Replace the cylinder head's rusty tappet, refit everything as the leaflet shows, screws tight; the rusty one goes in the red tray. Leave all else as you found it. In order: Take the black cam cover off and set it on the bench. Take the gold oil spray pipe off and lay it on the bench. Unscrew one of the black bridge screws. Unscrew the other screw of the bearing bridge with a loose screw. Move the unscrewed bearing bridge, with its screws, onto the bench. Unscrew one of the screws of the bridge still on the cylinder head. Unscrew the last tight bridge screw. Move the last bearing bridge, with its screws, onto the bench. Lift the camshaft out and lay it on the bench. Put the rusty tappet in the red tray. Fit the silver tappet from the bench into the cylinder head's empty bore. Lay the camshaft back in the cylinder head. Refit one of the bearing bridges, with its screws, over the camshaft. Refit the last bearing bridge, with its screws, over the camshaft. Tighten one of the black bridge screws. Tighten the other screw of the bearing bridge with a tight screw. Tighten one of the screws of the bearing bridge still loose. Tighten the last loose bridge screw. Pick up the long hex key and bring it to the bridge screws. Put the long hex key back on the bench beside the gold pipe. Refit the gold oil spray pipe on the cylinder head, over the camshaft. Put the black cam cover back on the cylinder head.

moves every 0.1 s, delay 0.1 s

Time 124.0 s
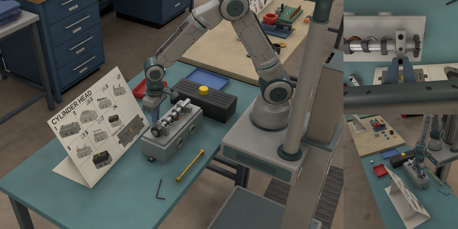C538 R487748562500600500462500407009e556631570

R500499501500441501500
R500499501500441501500
R500499501500441501500
R500499501500441501500
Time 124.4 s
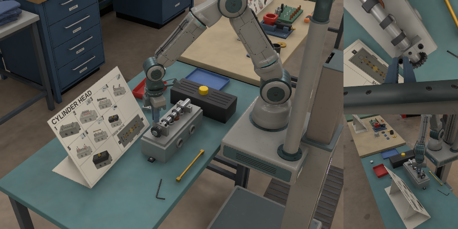C538 R487748562500600500548500412009e555631577

R500499501500442501500
R500499501500442501500
R500499501500441501500
R500499501500441501500
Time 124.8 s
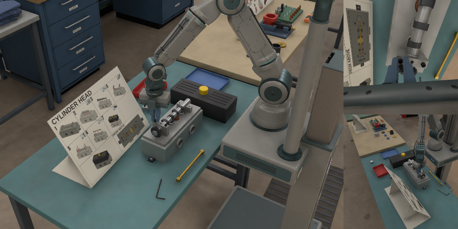C538 R487748562500600500598500482009e555633584

R500499501500442501500
R501498501500442501500
R501498501500449501500
R501498501500490500500
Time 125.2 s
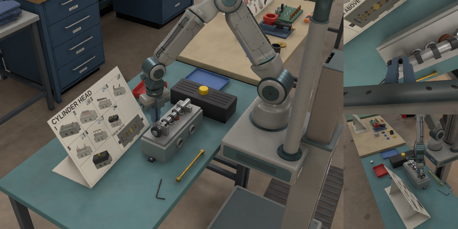C538 R487748562500600500576500565009e554636592

R501499501500535500513
R501499501500556501500
R501499500500560500500
R502500500500559500500
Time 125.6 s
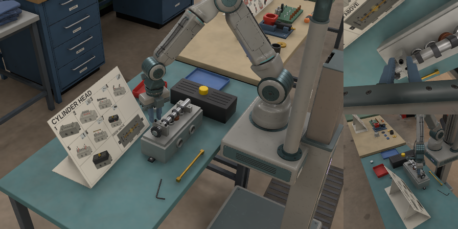C538 R487748562500600500591500542022e554634590

R502500500500559500500
R503499500500559500500
R502499500500558500500
R501499500500558500500
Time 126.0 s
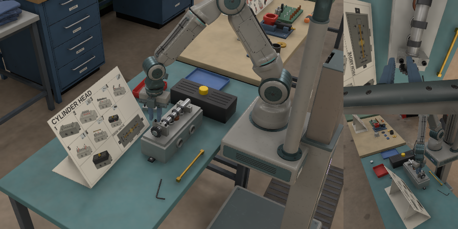C538 R487747562500600500589500455022e556632581

R502499500500559500500
R502500500500559500500
R502500500500558500500
R501500500500558500500
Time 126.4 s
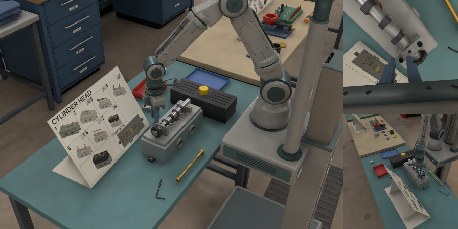C538 R487747562500600500521500402022e556631574

R502500501500559500500
R502501501499559500500
R502501500499558500500
R502501500500558500500
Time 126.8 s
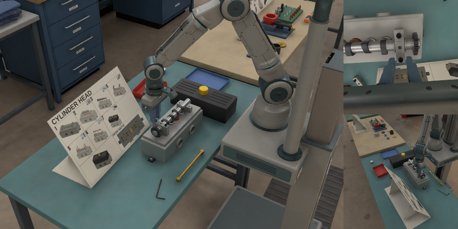C538 R487747562500600500437500422022e557630568

R502500500500559500500
R502500500500559500500
R502500501500559500500
R502501500500558500500
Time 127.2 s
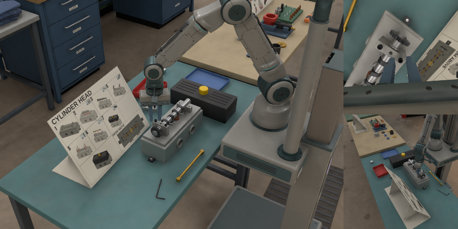C538 R487747562500600500400500500022e557630562

R502502500500558500500
R501502500500559500500
R501502500500555500500
R502501500500534500500
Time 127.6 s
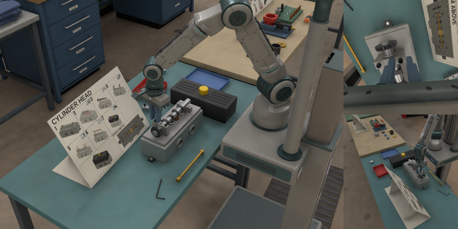C538 R487747562500600500437500578022e557631555

hold
hold
R501500501
R501500500500496500478
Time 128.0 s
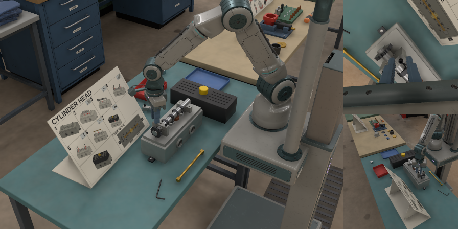C538 R487747562500600500463500593022e557632553

R502500500500475500500
R502500501500453500500
R502500501500444501500
R502500501500442501500
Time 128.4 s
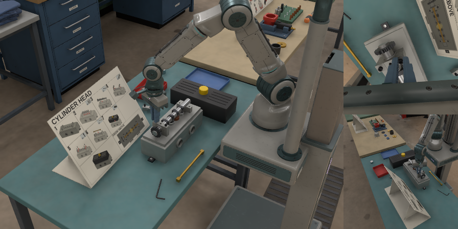C538 R487747562500600500432500573009e557631556

R501500501500441500500
R501500501500441500500
R501500501500441500500
R501500501500441500500
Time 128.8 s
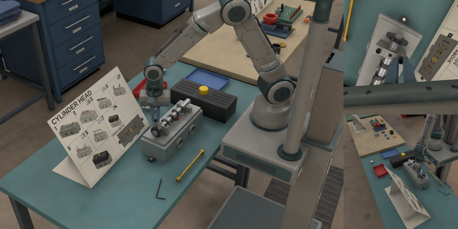C538 R487747562500600500400500494009e557631562

R501500501500442501500
R501500501500442501500
R500500501500441500500
R500500501500441500500
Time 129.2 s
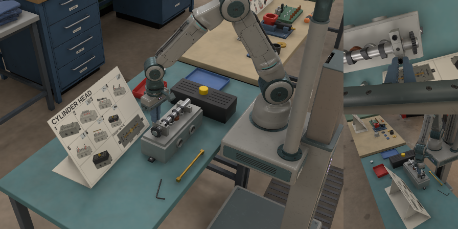C538 R487747562500600500442500418009e557630568

R500500501500442501500
R500500501500442501500
R500499501500441501500
R500499501500441501500
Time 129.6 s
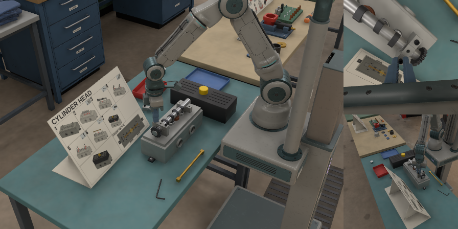C538 R487747562501600500527500404009e556631575

R500499501500441501500e489509521
R500499501500441501500
R500499501500442501500
R500499501500442500500
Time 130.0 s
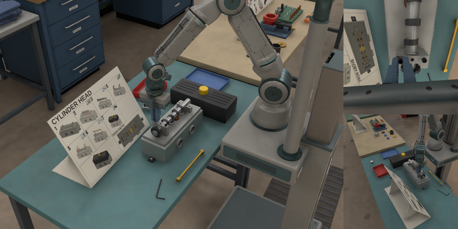C538 R487747562500600500592500461009e555632583

R500499501500441500500
R500499501500441501500
R501498501499442501500
R501497501499442501500
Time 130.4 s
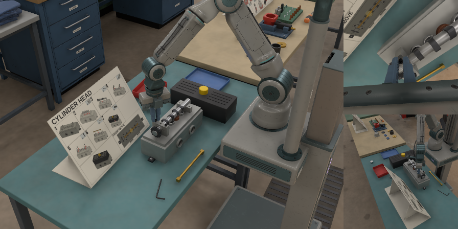C538 R487747562501600500588499547009e554635591

R501496501500441501500
R501498500500445501500
R501499500500466500500
hold
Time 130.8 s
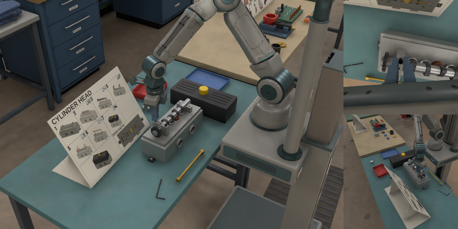C538 R487746562500600500521500598009e553639600

hold
hold
R503502500500494500500
R503504500500488500500
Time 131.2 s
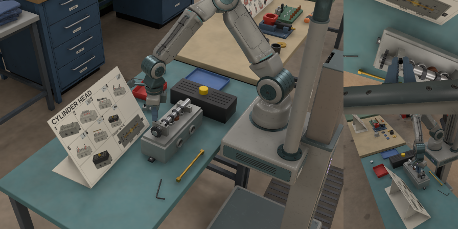C538 R487746562500600500511500599009e553639601

R503504500500486500500
R502502500500486501514
R502500501500487501500
R502499501500488500500
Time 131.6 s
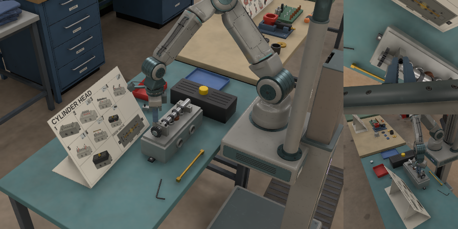C538 R487747562500600500491500600013e552641603

R502500500500492500500
hold
hold
hold
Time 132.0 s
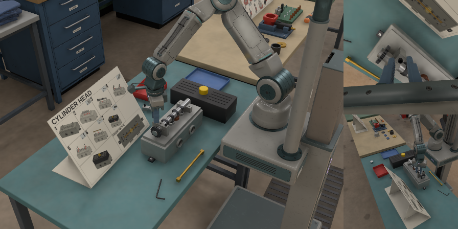C538 R487747562500600500479500598023e552642605

hold
hold
R502498500500524500500
R502496500500548500500
R502495499500556500500
